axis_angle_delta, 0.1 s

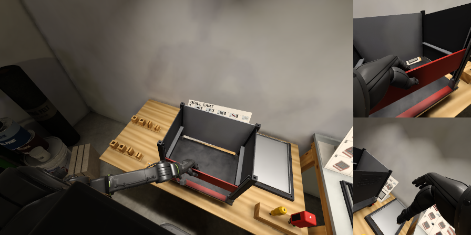R 402 -422 504, 39 35 -85, 82 29 49, 81, tips 13 -10 103, 18 89 104, 3 90 105, -11 90 102, -24 88 86. L 403 49 256, 5 -59 -81, -99 9 -13, 0, tips 13 -33 104, 18 -44 106, 6 -43 104, -10 -41 103, -23 -39 91. Base. Head 24 49. Camera 123 30 961, 60 27 -75, 40 -91 0

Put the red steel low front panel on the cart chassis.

right position: 0.0 0.0 0.0; rotation: 0.36 -0.93 0.09 0.1; thumb: 0.0 0.0 0.0; index: 0.0 0.0 0.0; middle: 0.0 0.0 0.0; ring: 0.0 0.0 0.0; little: 0.0 0.0 0.0
left position: 0.0 0.1 -4.4; rotation: 0.06 0.01 1.00 0.4; thumb: 0.2 -4.1 -2.9; index: -0.4 3.1 -2.1; middle: -0.2 1.1 -0.6; ring: 0.0 0.3 -0.2; little: 0.1 0.2 -0.1
base: 0.0 0.0 0.0
head: -0.1 0.0
